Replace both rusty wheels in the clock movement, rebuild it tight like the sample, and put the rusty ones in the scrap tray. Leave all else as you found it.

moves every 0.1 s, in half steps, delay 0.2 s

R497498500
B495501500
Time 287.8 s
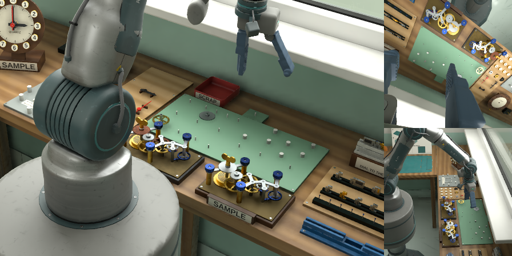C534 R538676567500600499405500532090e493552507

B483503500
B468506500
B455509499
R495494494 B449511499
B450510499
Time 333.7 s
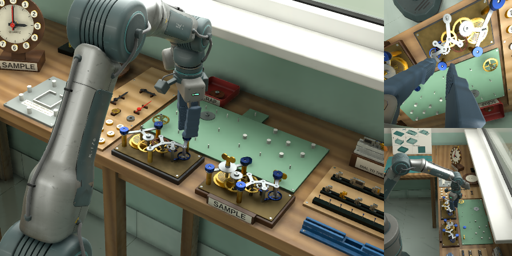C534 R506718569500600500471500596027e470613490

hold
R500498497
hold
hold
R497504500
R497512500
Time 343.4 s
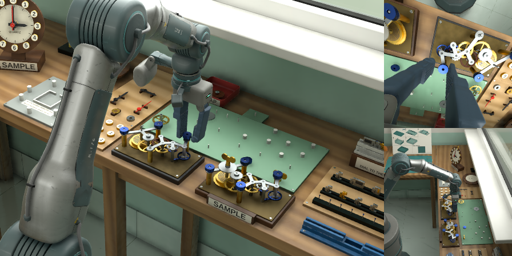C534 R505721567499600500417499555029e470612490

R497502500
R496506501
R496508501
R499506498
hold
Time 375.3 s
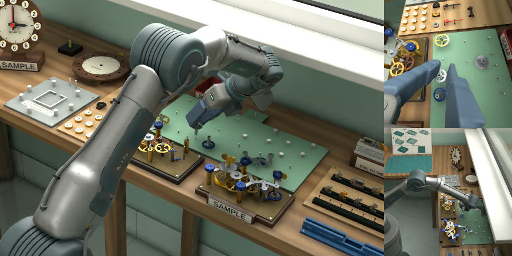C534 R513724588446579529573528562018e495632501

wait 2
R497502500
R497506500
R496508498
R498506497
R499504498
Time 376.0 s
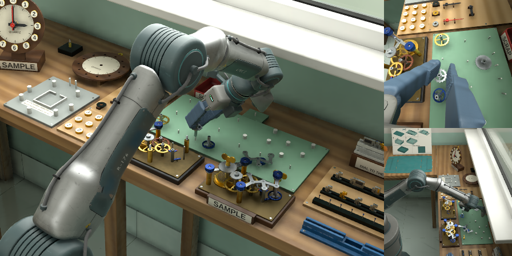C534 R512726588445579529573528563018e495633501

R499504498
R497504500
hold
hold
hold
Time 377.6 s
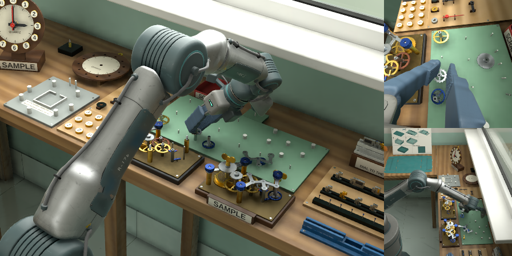C534 R512729588446579529573528563018e495634502

hold
hold
hold
R499492498
R500486500
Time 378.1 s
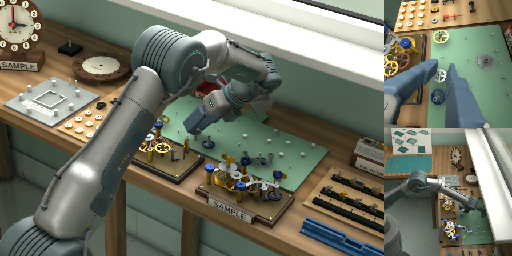C534 R512729588445579529573528563023e495634502

R502478503
R504476505
R501482502
R498486497
R494478485496498491500
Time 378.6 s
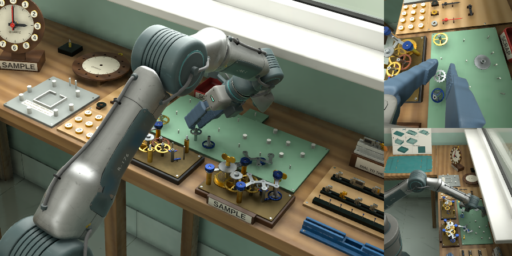C534 R513725588446579529573528563023e495633501

R488468471492496479500
R478462451489494468500
R472462436484494462500
R467470420480492457500
R464484412478490454500
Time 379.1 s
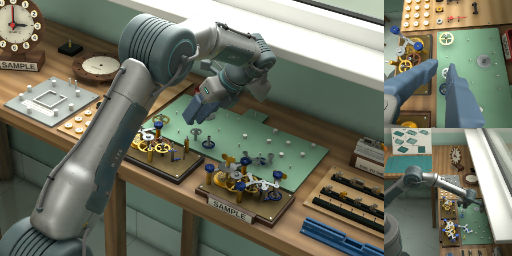C534 R511718581459589522575519563023e484620493

R467502420479490458500
R472518433481490464500
R481528452484492472500
R486524465487494480500
R494512482
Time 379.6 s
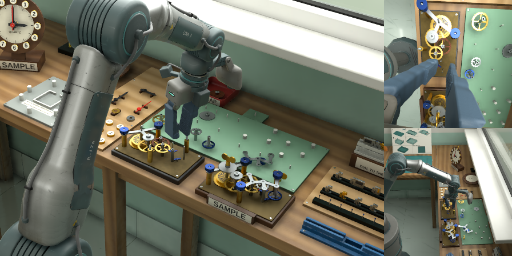C534 R503718561493600504574503568023e468608483

R497502492498500497500
hold
hold
hold
hold
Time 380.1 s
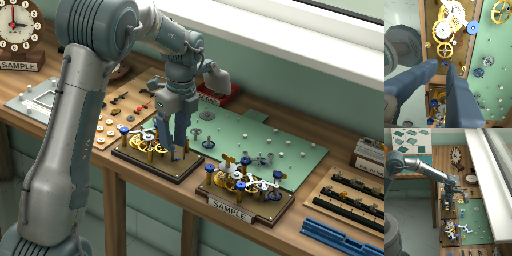C534 R502721558500600500573500569023e467608483

hold
hold
hold
R500500497
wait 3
R500502500
R500508500
R499520498
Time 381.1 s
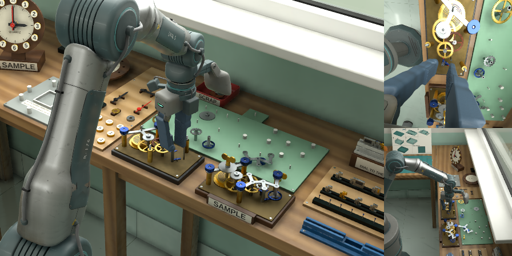C534 R502721558500600500573500569023e467608483

R499526498
R499522498
R499518498
R499510498
R498506497
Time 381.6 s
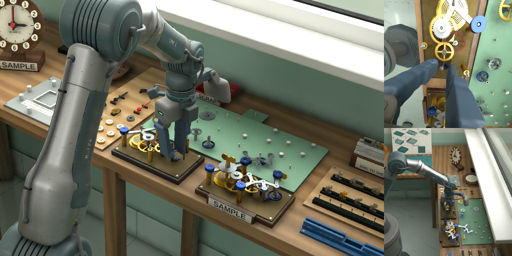C534 R502727558500600499573501569023e468610486

hold
hold
R498498497500500500489
hold
hold
hold
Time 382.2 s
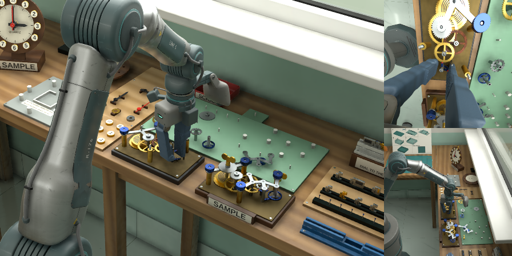C534 R502728558500600500573500569020e468610486

R499498498
R499498498500500500494
hold
hold
R499490498
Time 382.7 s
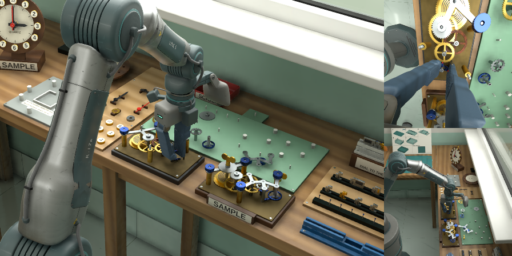C534 R502728558500600500573500569017e468610486

R499482498
R499474498
R499472498
R499468498
R499464498
R499464498
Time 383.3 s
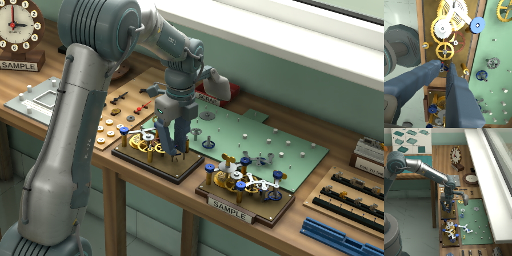C534 R502723558500600500573500569017e467608483

R497468500500502500500
R500474510500516500500
R503476520500532500500
R505482536500544500500
R505490546500550500500
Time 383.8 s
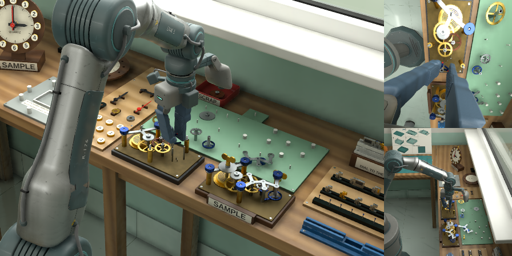C534 R502715559500600500578500563017e466608482

R503498548500544500500
R503502548500534500500
R507514560500518500500
R509530576502506499500
R510542573
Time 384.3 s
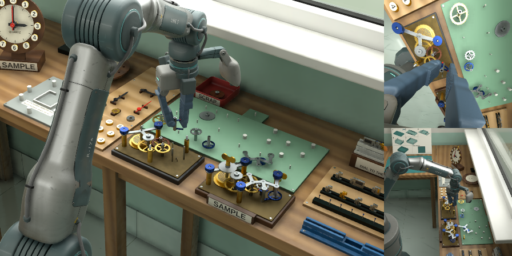C534 R503714570500600499595501531017e468612490

R506542558
R504534542
R503524530
R502512516
hold
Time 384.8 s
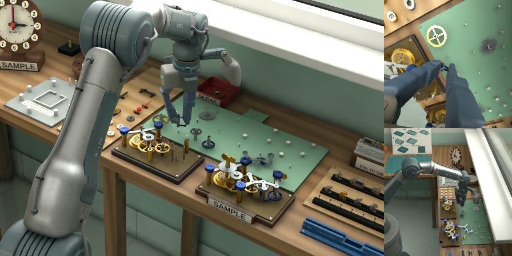C534 R505725587500600499596500528017e472624505

hold
hold
hold
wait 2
R499502498
R499506498
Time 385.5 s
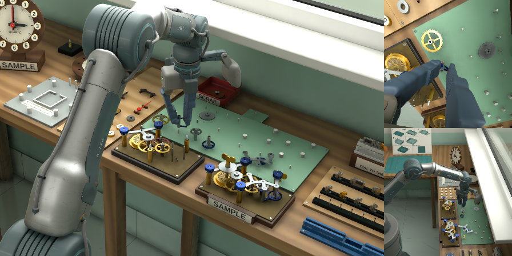C534 R506726590500600500596500528017e473626507

R500508497
R500506497
R499506498
R499506498
hold
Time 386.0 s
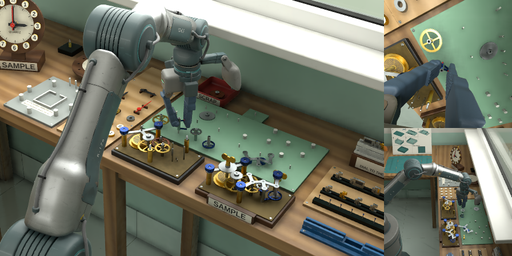C534 R506728589500600500596500528017e473627507

hold
R499498498
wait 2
R499502498
R499508498
hold
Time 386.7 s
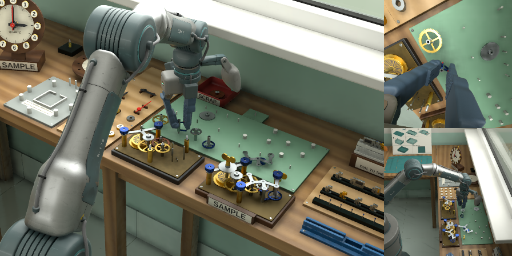C534 R506730589500600500596500528017e473627508

R499500498500500500510
R499496498500500500505
hold
hold
hold
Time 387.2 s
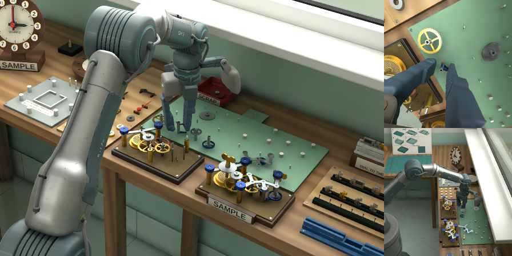C534 R506731590500600499596500528024e473628508

hold
R500496497
R502492499
R502486499
R499484498
R499480498
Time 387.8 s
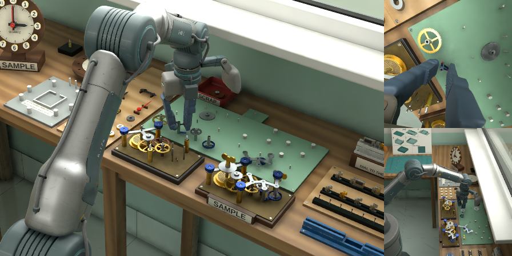C534 R506730590500600499596500528022e474627508

R498476497
R492470489500496500500
R483462480501492502500
R469456468501488502500
R456456455498486501500
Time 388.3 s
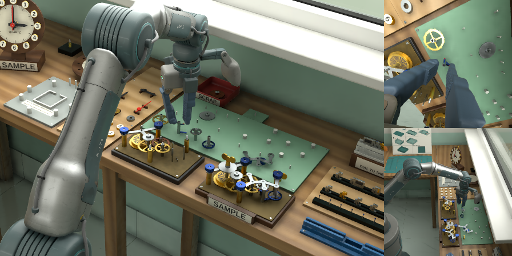C534 R505724588500600500595500530022e473625506

R447464442498484501500
R440476437498482501500
R446492441498484501500
R454506452498486501510
R469518466500490503500
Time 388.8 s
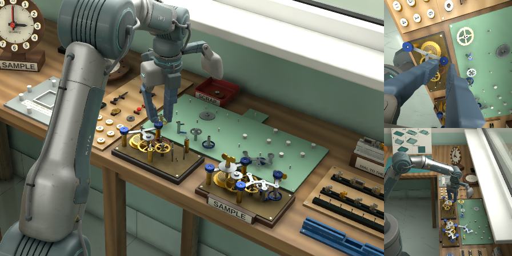C534 R492716575499600499590501544022e465614493

R483522480500494503500
R493514490
hold
hold
hold
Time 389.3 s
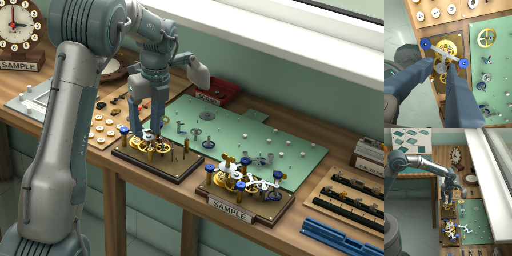C534 R486720569498600499587502549032e462610489

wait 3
R499502498
R499508498
R500514500
R500516500
R499514498
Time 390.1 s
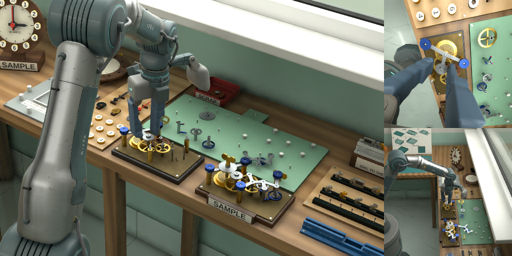C534 R486721569498600499587503549032e462611490

R499510496
R498506497
R498504497
R498502497
hold
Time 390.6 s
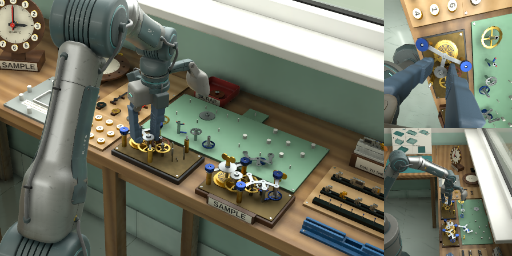C534 R486725569498600499587503549032e463611491

hold
R499498498500500500488
hold
hold
hold
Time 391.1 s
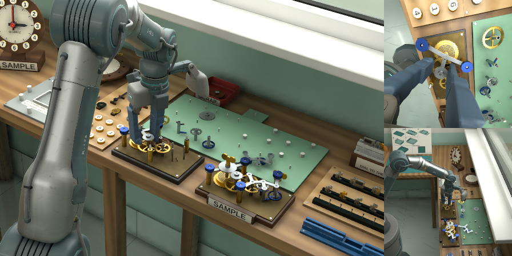C534 R486725568498600499587503549032e463611491

R499496498
hold
R499494498500500500495
hold
hold
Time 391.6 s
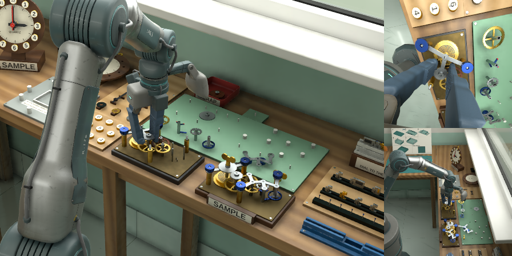C534 R486726568498600499587502549024e463611491

hold
R499492498498500501510
R499492498498500501508
hold
hold
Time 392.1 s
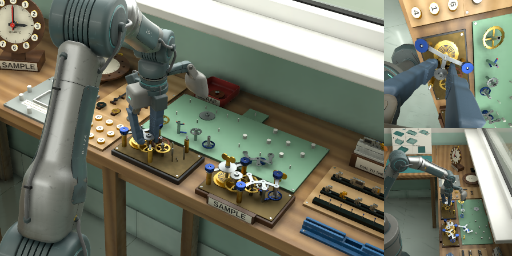C534 R486726568499600499587501549024e462611491

hold
hold
hold
hold
hold
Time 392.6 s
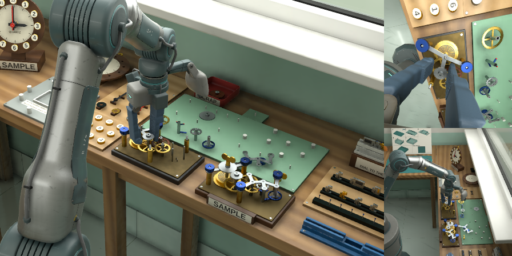C534 R486725569498600499587502549032e462611491

hold
R499496498
hold
hold
hold
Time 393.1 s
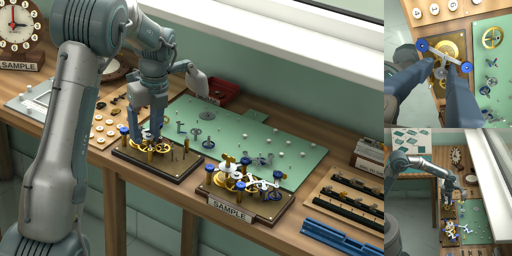C534 R486725569498600498587502549032e462611491

R498498497500500500488
hold
hold
hold
R499496498
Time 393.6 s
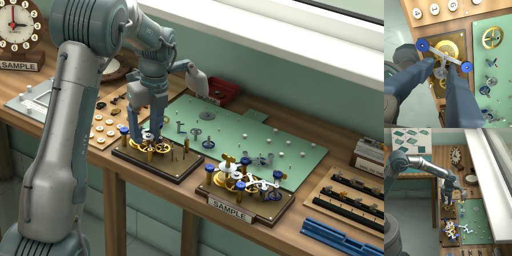C534 R486725569498600498587502549025e462611491

R499496498501500502495
hold
R499496498500500500500
hold
R499498498
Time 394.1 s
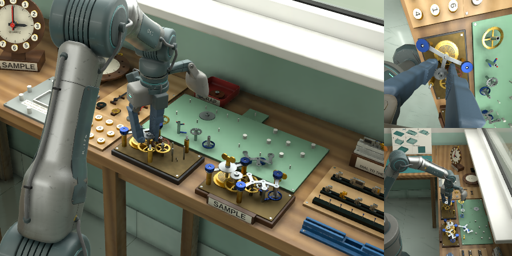C534 R486725569498600499587503549023e463611491

hold
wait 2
R499498498500500500504
hold
R502498499
hold
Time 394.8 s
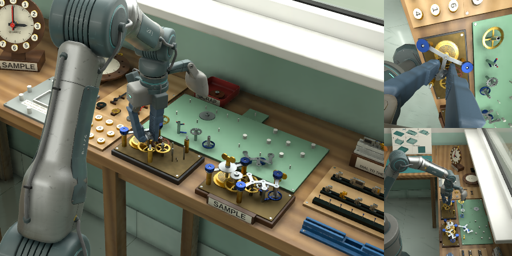C534 R486725568498600499587503549019e462611491

R502496499500500500505
hold
R499498498500500500503
R500498500
R502498499
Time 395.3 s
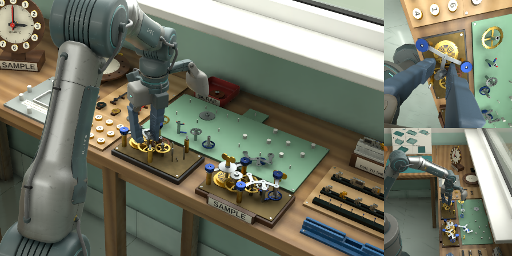C534 R486725569498600498587503549028e463611491

hold
hold
hold
R499490498
R499484498
R499478498
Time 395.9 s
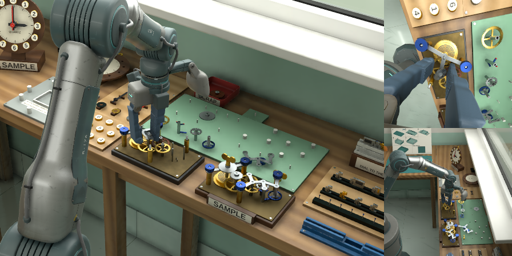C534 R486725569498600498587503549031e463612491

R500476497
R502476499502502499500
R506476501504504495497
R510480500504506492500
R513486500506508491493
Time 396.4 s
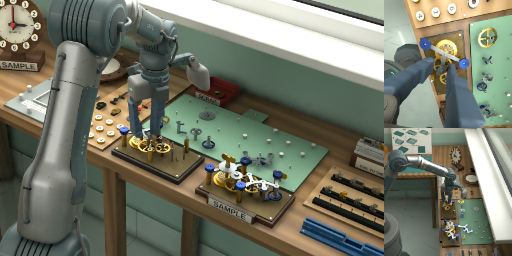C534 R486720569499600499587502548031e462610488

R517492500506512488500
R517496500505512486500
R512500499504508489500
R504502499
R499504498
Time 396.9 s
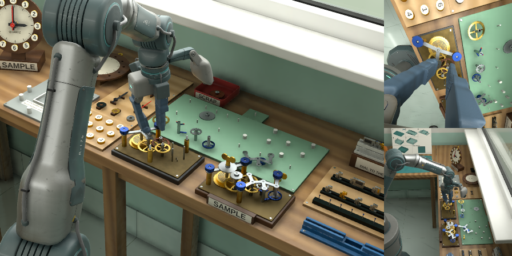C534 R490717569509600503591491541024e460608486

R496506495
R494504495
R494502495
R495502496
R495504496
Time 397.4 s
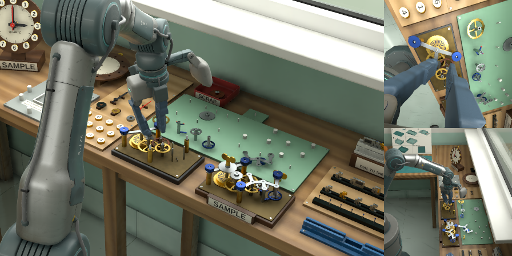C534 R490719569510599504591489540024e460608486

R495504496
R495502496
R498502497
R498504497
R496504495
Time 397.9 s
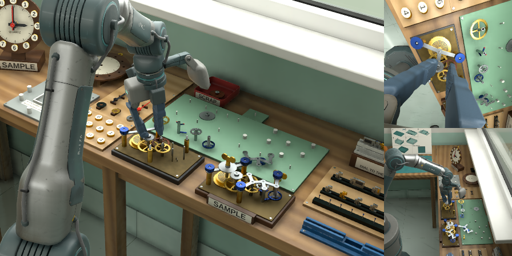C534 R489720568510599504591489540024e460608486

R495502496
hold
hold
hold
R497500500498494507507
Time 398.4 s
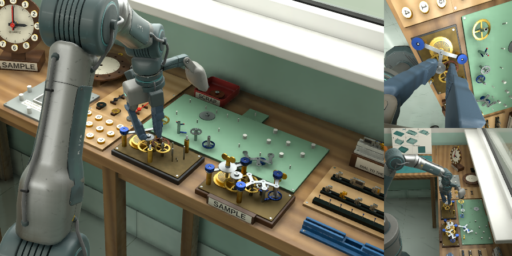C534 R488722568510599504591489540024e459608486

R493502500495488514500
R491506502492486516500
R491506502494488515500
R496508501494492509500
R499506498
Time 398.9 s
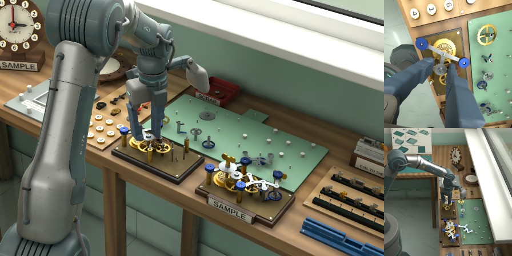C534 R486723569499600499588501548031e462611490

R498508497500500500500
R498506497
R498502497
hold
hold
